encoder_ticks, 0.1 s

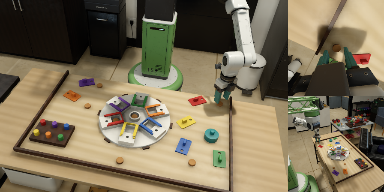R joints -117 84 128 91 -81 -53 -21, 444 402 54, 0 0 -100, 67 -75 0, 48. Torso joints 505. Base. Camera 1524 223 986, -73 -14 -67, -21 98 3
721,3000,3504,3088,1123,1450,1804,48,505,0,0,2048

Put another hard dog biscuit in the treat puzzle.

721,2999,3505,3086,1124,1451,1803,48,505,0,0,2048
